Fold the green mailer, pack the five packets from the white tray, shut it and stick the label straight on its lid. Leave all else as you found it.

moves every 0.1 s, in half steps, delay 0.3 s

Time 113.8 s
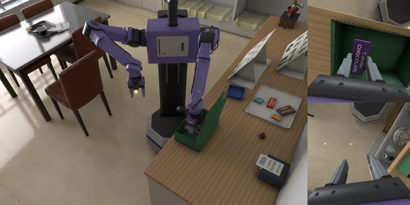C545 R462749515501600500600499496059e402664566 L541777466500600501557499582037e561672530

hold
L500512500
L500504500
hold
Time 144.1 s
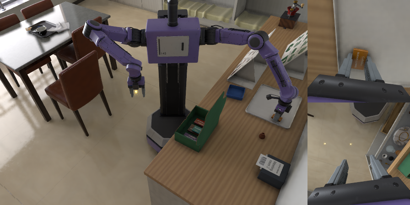C545 R462749515501600500600499496059e402664566 L675791499500600500567500575035e634683549

L463424509
L428414517500498500500
L385428531
L351446542502496500500
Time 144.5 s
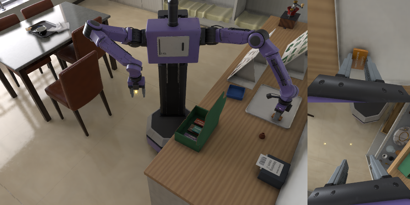C545 R463749515500600500600500496059e402664566 L674788499500600499567501575035e634681550

L330462552502496500500e422390513
L320470555502494500500e413400510
L314472557502494500500
L312472557502494502500
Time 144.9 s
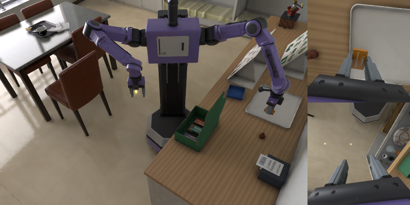C545 R462749515500600500600500496059e402664566 L658778503500600499566501575035e628664553

L310474556
L310474556502496502500
L312476557502496502500
L312476555502494500500
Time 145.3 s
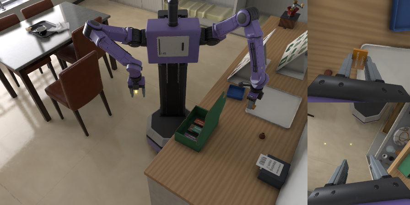C545 R462749515500600500600500496059e402664566 L630773511501600499564500577035e614650554

L311476545
L315478527502494500500
L327484480
L346490429500494502500
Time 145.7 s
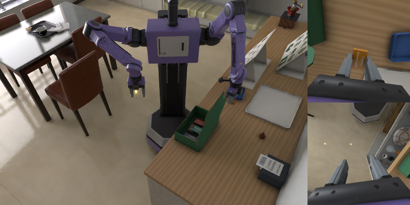C545 R462749515500600500600500496059e402664566 L602769519500600499562500579035e596640555

L364496383e428534453
L379504358500494504500
L396534362
L415566382
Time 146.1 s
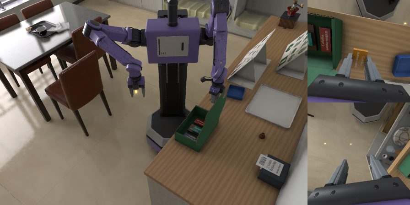C545 R462749515500600500600500496059e402664566 L577767515501600500559499580035e577638556

L441596420500498502500
L464608454
L484602480
L493584493
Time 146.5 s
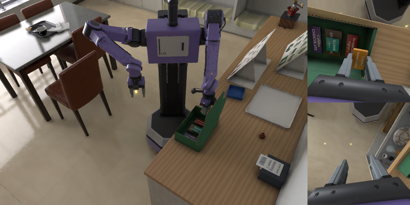C545 R462749515500600500600500496059e402664566 L562772495500600501558499582035e569647545

L496556498
L498530500
hold
hold
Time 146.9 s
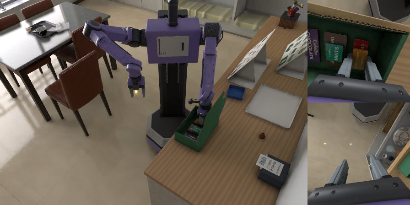C545 R462749515500600500600500496059e402664566 L559786492500600500557500582035e566659535

hold
L500502502500500500511
hold
hold
hold
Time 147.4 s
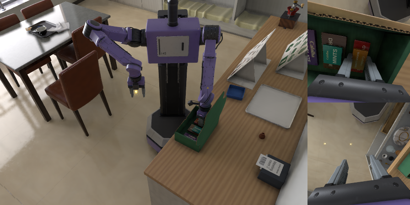C545 R462749515501600500600499496059e402664566 L559789491500600500557500582035e565662534

L500496500
L500476500
L500450500
L500418500
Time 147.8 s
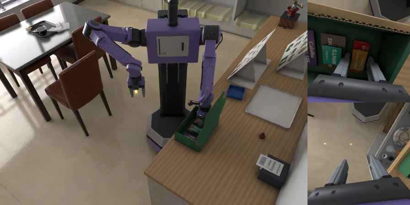C545 R462749515500600500600499496059e402664566 L559789492500600500557500582046e565662534

L500396502500504500503
L503392510500522500500
L504400518500544500500
L507422529500564500500
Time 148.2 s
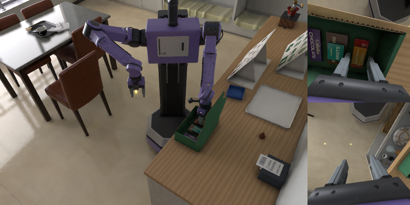C545 R462749515500600500600500496059e402664566 L559782491500600500557500582047e565658536

L507444533502576500503
L509462537502582500500
L509474537502584498500
L509480537500584500500
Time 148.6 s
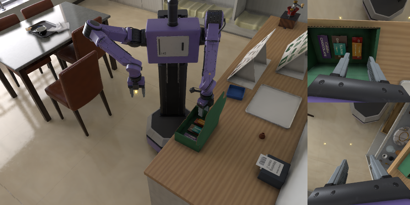C545 R462749515501600500600499496059e402664566 L560767494500600499574501568052e569647545

L509482537500584500504
L507484537500584500500
L507484537500584500500
L507484537500584500500e552488519
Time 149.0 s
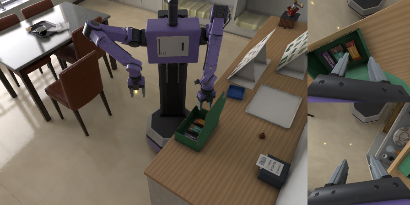C545 R462749515501600500600499496059e402664566 L561763500500600500595500530056e575642549

L507484537500582500504e556490519
L509484537500582498500e556492519
L509486535500578498500e552496519
L506490527500560500500e539498516
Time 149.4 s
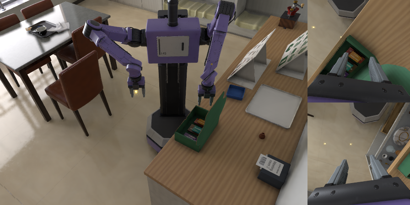C545 R462749515501600500600499496059e402664566 L562760505499600500599500487060e583640553

hold
hold
hold
hold
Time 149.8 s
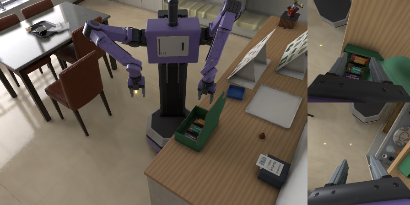C545 R462749515501600500600499496059e402664566 L563758510500600500587500450060e591639556

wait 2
B500500495
B500500486
B500500473
B500500462
